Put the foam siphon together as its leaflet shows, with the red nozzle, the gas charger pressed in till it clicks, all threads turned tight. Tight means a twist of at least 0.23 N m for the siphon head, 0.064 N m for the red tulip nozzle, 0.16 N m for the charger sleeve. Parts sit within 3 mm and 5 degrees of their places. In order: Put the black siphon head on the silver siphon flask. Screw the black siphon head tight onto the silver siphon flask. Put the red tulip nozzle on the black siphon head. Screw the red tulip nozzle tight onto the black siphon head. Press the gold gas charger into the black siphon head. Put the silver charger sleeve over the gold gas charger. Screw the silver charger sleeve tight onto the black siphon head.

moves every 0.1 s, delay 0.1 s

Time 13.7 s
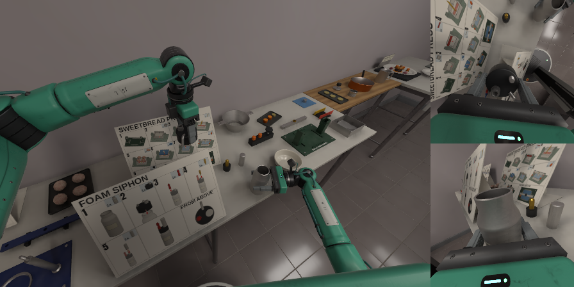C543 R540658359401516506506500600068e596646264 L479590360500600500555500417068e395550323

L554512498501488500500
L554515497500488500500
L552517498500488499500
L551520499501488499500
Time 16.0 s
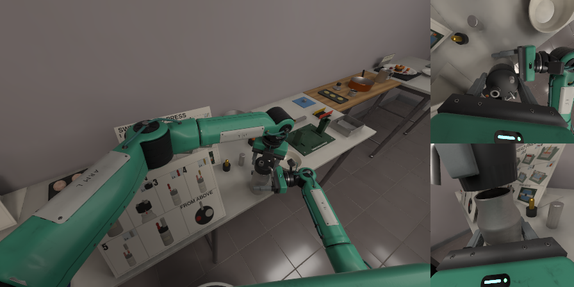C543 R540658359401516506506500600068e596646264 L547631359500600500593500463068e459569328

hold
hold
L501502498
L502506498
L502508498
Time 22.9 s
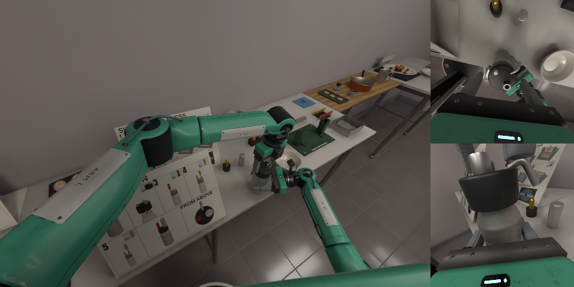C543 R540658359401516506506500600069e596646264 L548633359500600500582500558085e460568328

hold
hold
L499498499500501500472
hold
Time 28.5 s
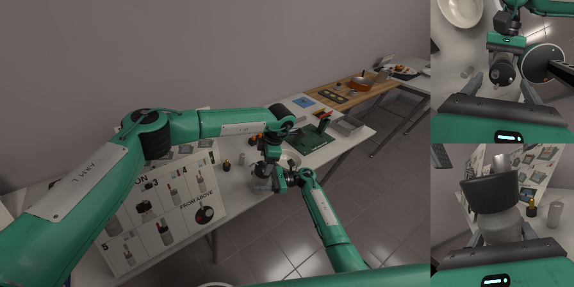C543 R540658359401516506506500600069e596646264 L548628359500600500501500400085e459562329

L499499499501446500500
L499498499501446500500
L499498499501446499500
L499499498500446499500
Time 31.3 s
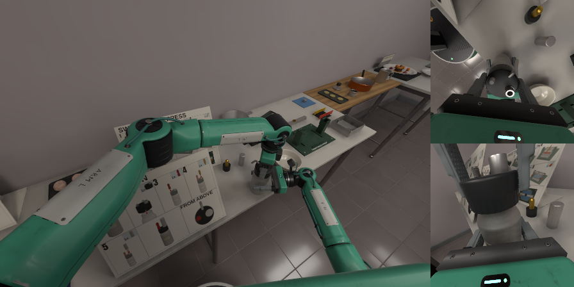C543 R540658359401516506506500600069e596646264 L548637359500600500541500591068e460568328

L499499498500553501500
L499499498500553501500
L499499498499553501500
L499499498499554501500
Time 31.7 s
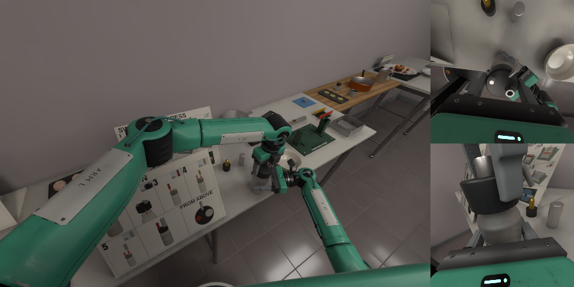C543 R539658359401516506506500600069e596646264 L548637359501600501593499536068e460567328

L498499498500553501500
L498499498500553501500
L498499498500553501500
L498499498500553502500
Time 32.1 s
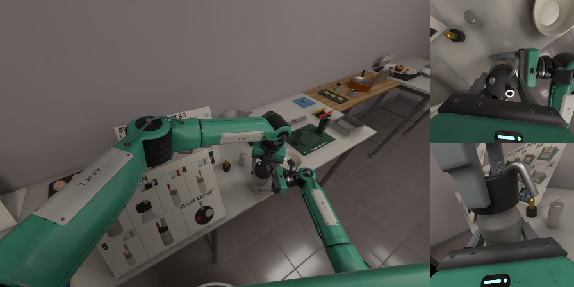C543 R539658359401516506506500600069e596646264 L548637359501600500592499460068e460566328

L498499498500553502500
L498499499500553502500
L497499499501553501500
L497499499501553501500
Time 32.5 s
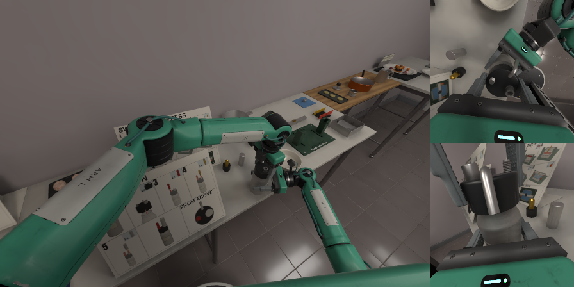C543 R539658359401516506506500600069e596646264 L548637359501600499537499407068e460566328

L498499499501553501500
L498499500501553501500
L498499500501553501500
L498499500501553500500
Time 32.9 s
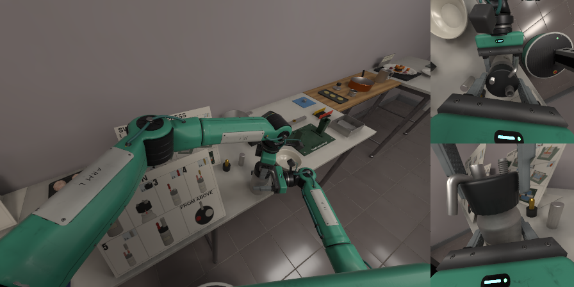C543 R539658359401516506506500600069e596646264 L548637359500600499461499408068e461566328

L498499500501553500500
L498499500501553500500
L498499500501553500500
L499499500501553500500
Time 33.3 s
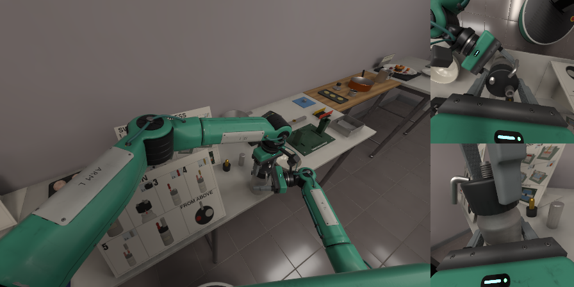C543 R539658359401516506506500600069e596646264 L548637359500600499407500462068e461565328

L499499500501553500500
L499499500501552500500
L499499500500552500500
L499499500500553500500
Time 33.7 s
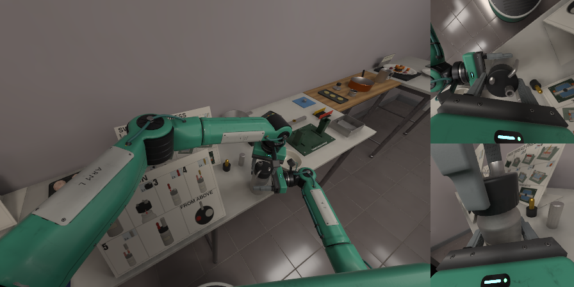C543 R539658359401516506506500600069e596646264 L548638359500600500407500538068e461565328

L499499499500554500500
L499499499500542500500
L499499499500521500500
hold
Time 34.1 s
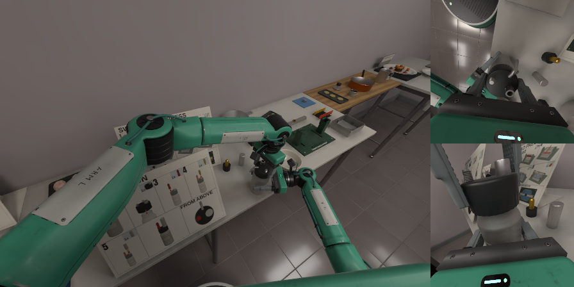C543 R540658359401516506506501600069e596646264 L548638359500600500450500587068e461565328

hold
L499499499500500500517
hold
hold
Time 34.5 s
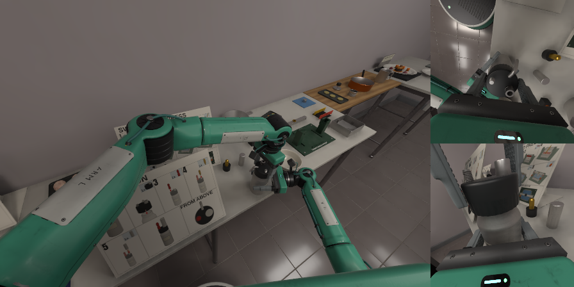C543 R540658359401516506506500600069e596646264 L548638359500600500451500587081e461565328

hold
L499496498500498500500
L499481498500492500500
L499468499500483500500
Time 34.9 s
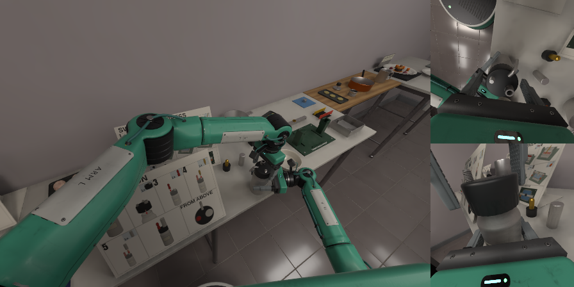C543 R540658359401516506506500600069e596646264 L547637359500600500449500586085e461565328

L499474499500468499500
L499490499500455499500
L499499499500449500500
L499499498500448500500
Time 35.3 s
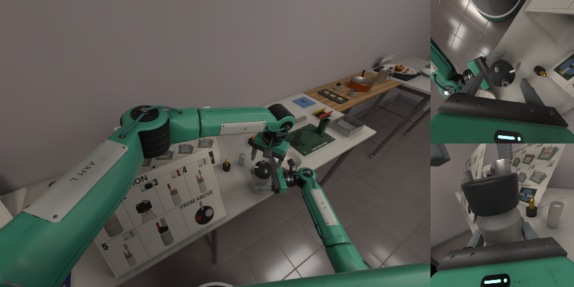C543 R540658359401516506506500600069e596646264 L548629359500600500413500550085e460560329

L499499498501448500500
L499499499501448500500
L499499499500448499500
L499502499500450499500
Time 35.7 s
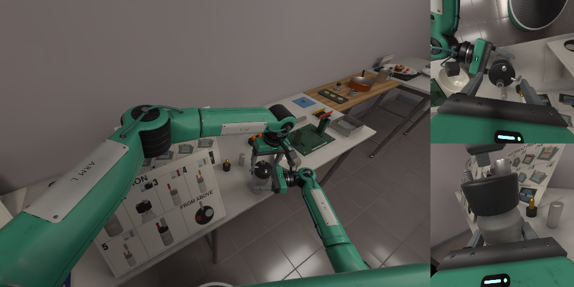C543 R540658359401516506506500600069e596646264 L548629359500600500403500476085e460559329

L499516499500461500500
L499529498500475500500
L499524498500487500500
hold
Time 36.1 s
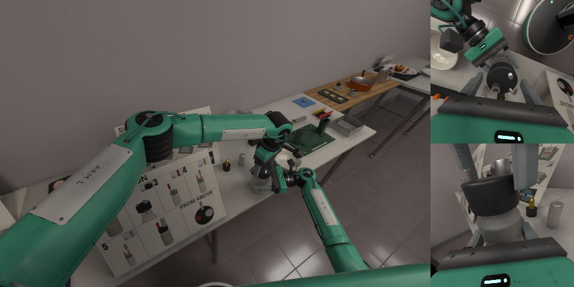C543 R539658359401516506506500600069e596646264 L547637359500600500426499432085e461563328

hold
L499499499500501500471
L499499499
hold
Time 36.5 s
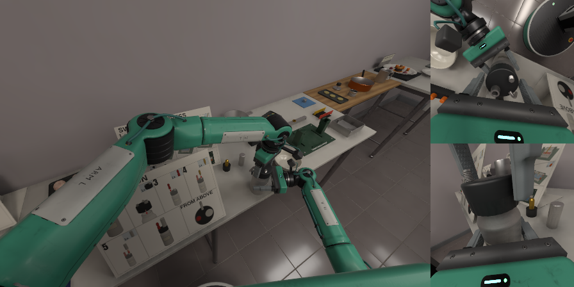C543 R540658359401516506506500600069e596646264 L548638359500600500427499432069e461564328

hold
L499499498501503499500
L499499498500519500500
L499499499500537500500
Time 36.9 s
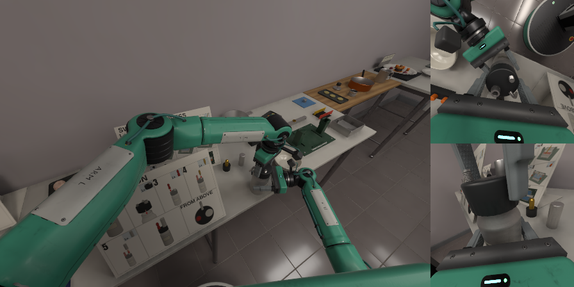C543 R539658359401516506506500600069e596646264 L548638359500600500424500435068e461564328

L499499499500546500500
L499499499500546500500
L499499498500542500500
L498499498500538500500
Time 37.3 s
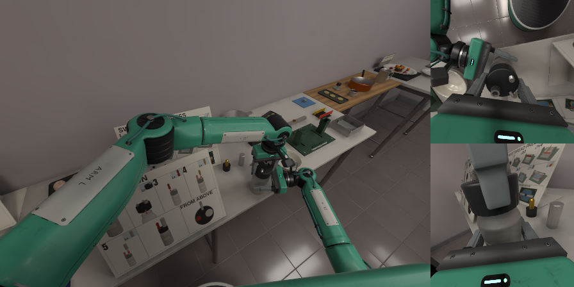C543 R539658359401516506506500600069e596646264 L548638359500600500400500494068e461564328

L498499498500531500500
L498499499500524500500
L499499499500519501500
L499499499500514501500
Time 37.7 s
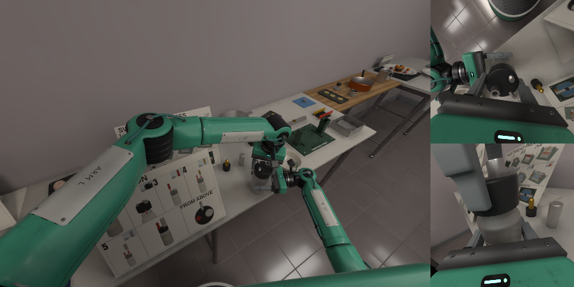C543 R539658359402516507507500600069e596646263 L548638359500600500406500534068e461564328

L498499498500508500500
L498499498500504500500
hold
hold
L498499499500503500517
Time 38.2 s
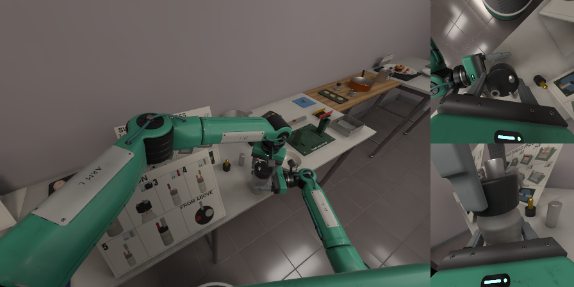C543 R540658360402516508508500600069e596647263 L548638359500600500409500541068e461564328

hold
hold
hold
L499497498
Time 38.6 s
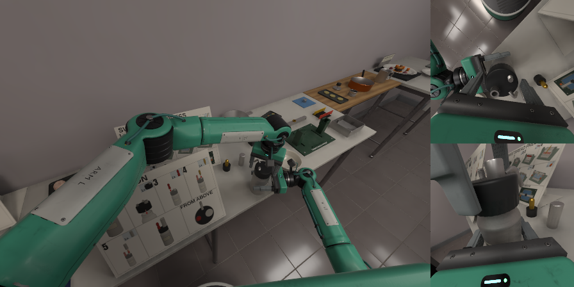C543 R540658359401516506506500600069e596646264 L547638359500600500410500543085e461564328

L499488498
L499478499
L499475499
L499478499500496500500
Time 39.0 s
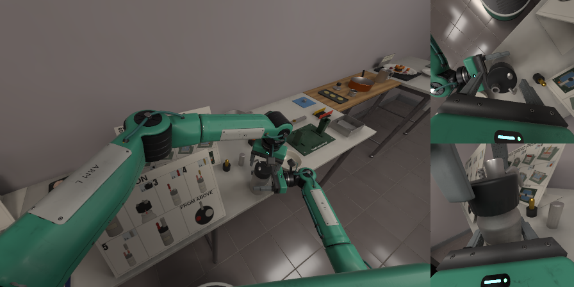C543 R540658359401516506506500600069e596646264 L547633359500600500410500544085e460562329

L499487499500479500500
L499495499500461500500
L499499499500452500500
L499499499500450500500
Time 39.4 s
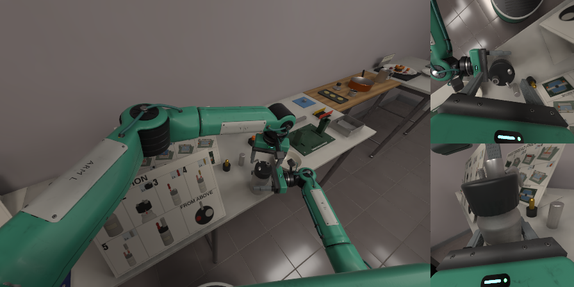C543 R540658359401516506506500600069e596646264 L547628359500600500401500516085e460559329

L499499498500450499500
L499499498500450499500
L499499499500450500500
L499499499500450500500
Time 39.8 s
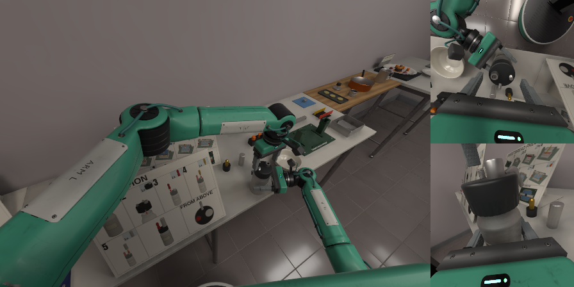C543 R540658359401516506506500600069e596646264 L547628359500600500416500446085e460558329

L499499499501450500500
L497497499501453500496
L488488497500467499500
L476478496500480499494
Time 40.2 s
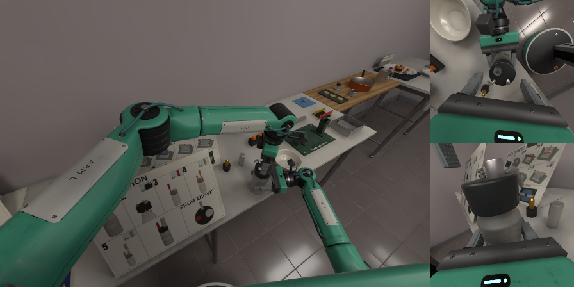C543 R540658359401516506506500600069e596646264 L547628359499600500472500404081e460558329

L464470496500486500500e464487507
Re499500502 L457466495500486500494e457483505
L453467495500485500500
L450469495500485500494
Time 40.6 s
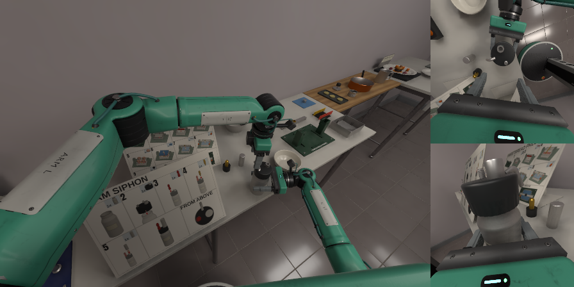C543 R540658359401516506506500600069e596646264 L534617358500600500498500400069e445552331

L448472496499485500500
L446477496499485500494
L445480496499484500500
L445482496500485500494
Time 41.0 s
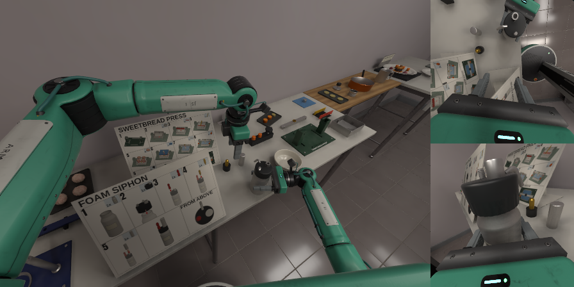C543 R540658359401516506506500600069e596646264 L513605357500600500521500402057e423544330

L443485497500485501500
L442488497499485501494
L442491497499484500500
L442493496500484500494
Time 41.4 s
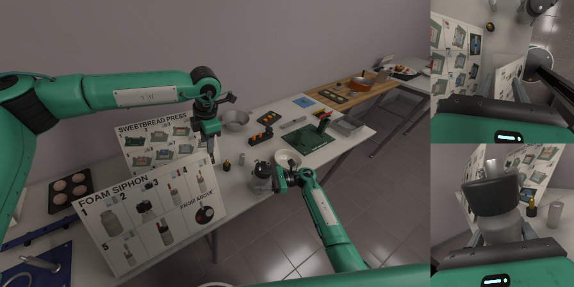C543 R540658359401516506506500600069e596646264 L490599356500600500542500409045e401540325

L441497496500485500500
L442500496499485500500e457500474
L443503496499485501500
L444505495500485501500
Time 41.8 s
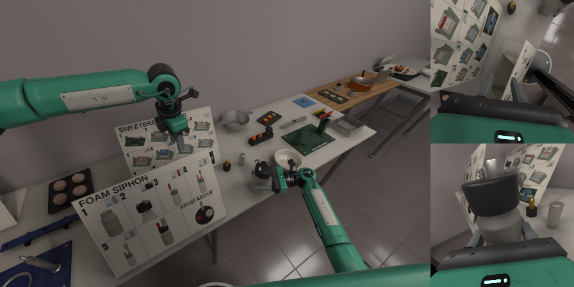C543 R540658359401516506506500600069e596646264 L465598355501600500562500422039e381540314

L444509494500484500500
L444512493500484500500
L445517492500484500500
L448521491500485500500e471509467
